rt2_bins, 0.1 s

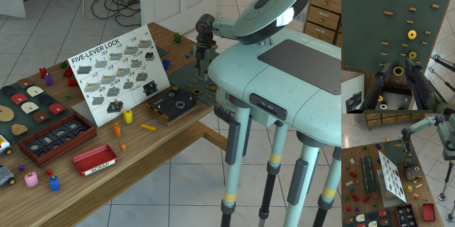R 573 -222 887, 0 0 -100, -98 -18 0, 35. Base. Camera -488 1015 1960, 56 -54 -63, -70 -71 0

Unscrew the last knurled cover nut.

0 134 147 131 128 129 108 181 128 128 128
